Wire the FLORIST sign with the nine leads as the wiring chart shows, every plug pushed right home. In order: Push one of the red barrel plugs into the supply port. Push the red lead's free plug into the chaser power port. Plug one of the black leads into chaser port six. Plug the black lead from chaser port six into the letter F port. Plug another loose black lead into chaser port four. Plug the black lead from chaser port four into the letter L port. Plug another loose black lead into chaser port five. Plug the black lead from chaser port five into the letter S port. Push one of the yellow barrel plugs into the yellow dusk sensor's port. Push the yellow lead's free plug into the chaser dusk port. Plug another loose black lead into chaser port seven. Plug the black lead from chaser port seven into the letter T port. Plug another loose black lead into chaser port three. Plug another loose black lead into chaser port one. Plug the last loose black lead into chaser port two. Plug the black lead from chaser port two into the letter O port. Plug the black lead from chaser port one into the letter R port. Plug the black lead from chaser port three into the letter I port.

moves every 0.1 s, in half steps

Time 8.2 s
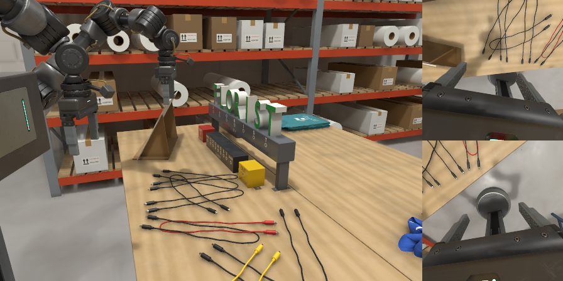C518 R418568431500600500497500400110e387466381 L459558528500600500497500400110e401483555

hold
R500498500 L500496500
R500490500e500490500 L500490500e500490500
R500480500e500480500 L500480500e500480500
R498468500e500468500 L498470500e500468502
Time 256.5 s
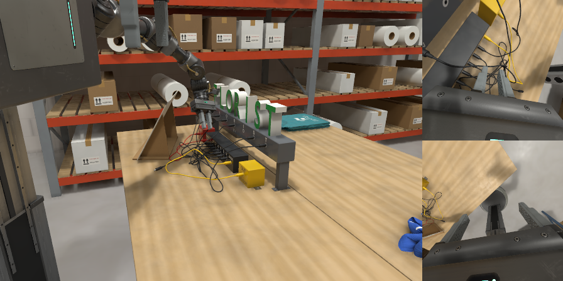C518 R474506378500600500480500402110e436404334 L494596568518582445421478443023e444498565

L455544392497570492500
L455542390497570492500
L448542401497568490500
L444538421499566488500
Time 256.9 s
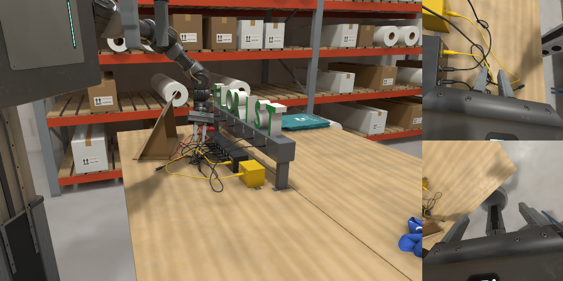C518 R474506378500600500480500402110e436404334 L484606546492579440402484492023e450501563

L436532453503564484500
L428528478508562481500
L418524501512564477500
L414520515514566475500
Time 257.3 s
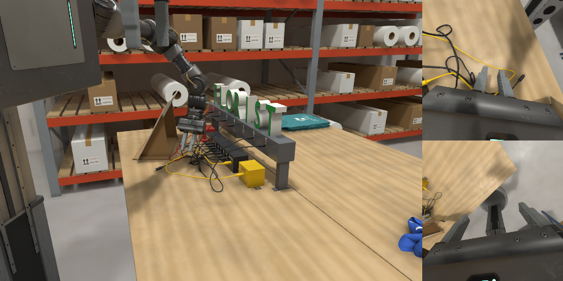C518 R475506378500600500480500402110e436404334 L470612539478584450406496534023e449500563

L412518521516568477500
L414518523514570481500
L416520523513572485500
L420522521511570489500
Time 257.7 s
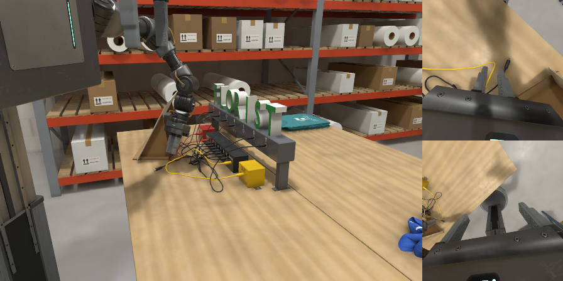C518 R474506378500600500480500402110e436404334 L455615543472591468428502569023e443497566

L434524517508560495500
L447524514504546498500
L467524509502528498500
L484520505502514498500
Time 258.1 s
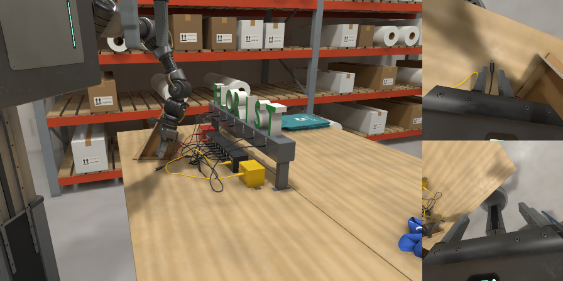C518 R474506378500600500480500402110e436404334 L442621547467593485461501592023e443498566

L496512502502506500500
hold
hold
hold
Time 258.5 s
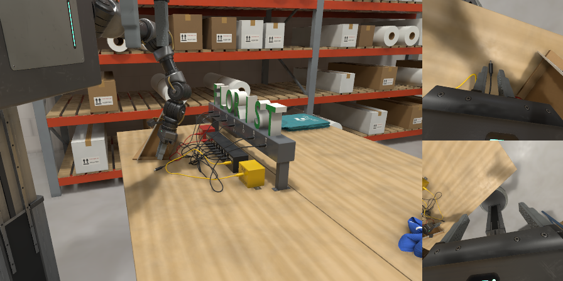C518 R474506378500600500480500402110e436404334 L441622547466593487463500593023e444500565

L498506500500500496504
L498514500503500492500
L498526500505500486500
L500534498505500484500
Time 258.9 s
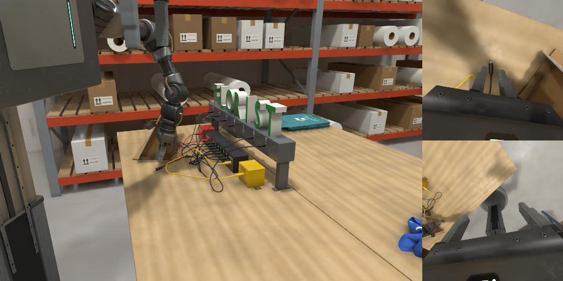C518 R474506378500600500480500402110e436404334 L441625547471595488463500593027e444500565

L498540498505502484500
L498540498505502486500
L498534500505502490500
L500528500502500494500e515518491
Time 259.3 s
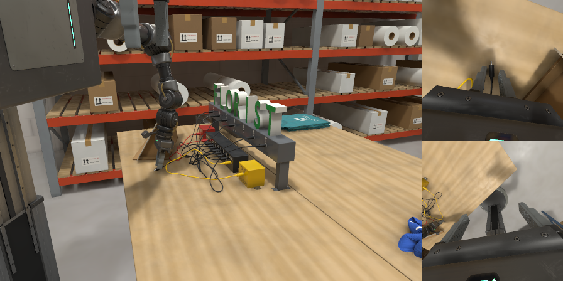C518 R474506378500600500480500402110e436404334 L441634547479598492464500593027e445504564

L502520500
L502512500
hold
hold
hold
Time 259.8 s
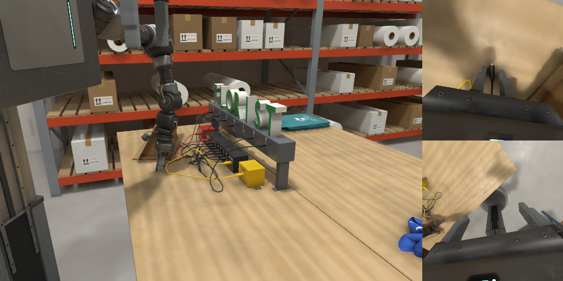C518 R474506378500600500480500402110e436404334 L441636547480598492464500593027e447506563

L500500500500500500473
hold
hold
hold
hold
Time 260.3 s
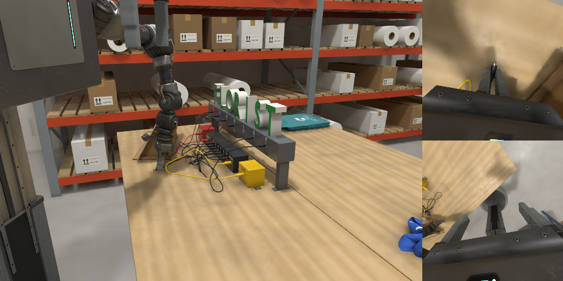C518 R474506378500600500480500402110e436404334 L441636547480598492464500593011e447506563

hold
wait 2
L500494498
L500484498
L500468500
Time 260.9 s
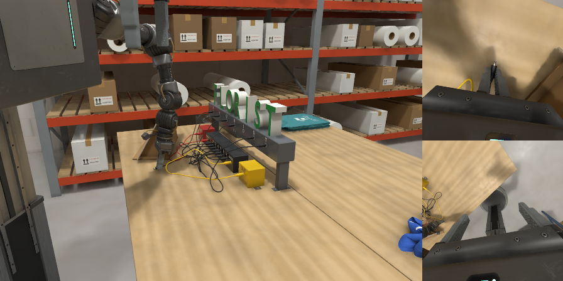C518 R475506378500600500480500402110e436404334 L441634547480598492464500593010e446505563

L502452500
L514438497504494496500
L529428492510488495500
L557430485519480490500
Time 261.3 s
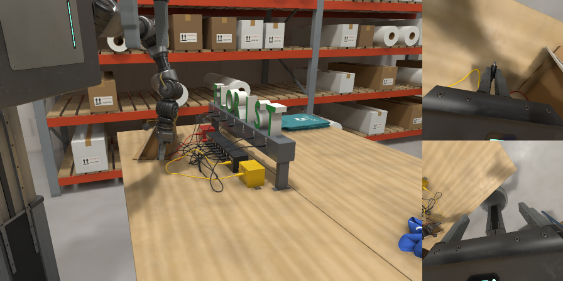C518 R474506378500600500480500402110e436404334 L445621546483598496459497591010e440497567

L582434481525472484500
L604442475532462479500
L621448474534454473500
L627452472535448467500
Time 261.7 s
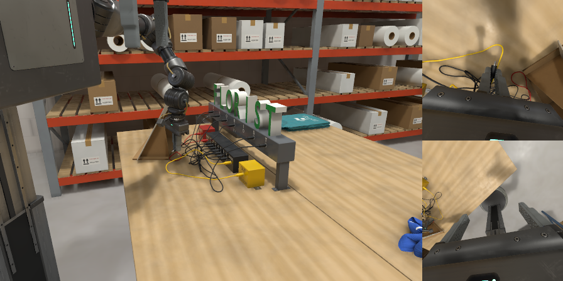C518 R474506378500600500480500402110e436404334 L462611542495599511439488578010e442494566

L620454478531446464500
L601456488525444466500
L578458504517440469500
L550462522508432473500
